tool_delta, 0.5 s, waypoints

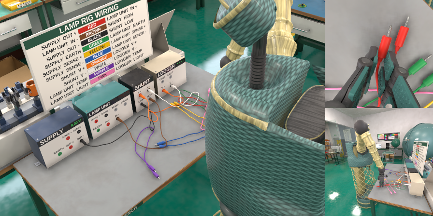R 250 1244 1587, 5 100 -2, -44 1 -90, 13. Base. Camera 2064, -5 62 78, 100 8 0

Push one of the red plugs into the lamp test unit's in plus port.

R430581477496500572487 B500500500
